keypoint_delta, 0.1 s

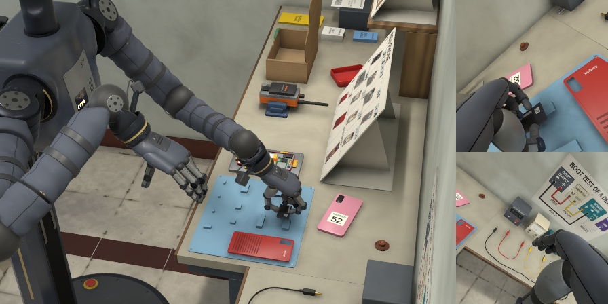R -145 973 1153, 0 100 0, 97 0 -23, 96, tips 15 -12 123, 21 106 124, 4 106 125, -13 107 122, -28 104 102. L 95 1313 1438, 0 100 0, -97 0 25, 14, tips 17 -26 107, 17 -66 108, 7 -44 69, -9 -41 61, -21 -40 55. Base. Camera 1339, -2 61 79, 100 4 0

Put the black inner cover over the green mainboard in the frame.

R500500501 L502493543503500500494500502t500500499i500503499m500500500r500500501l500500500 B500500500
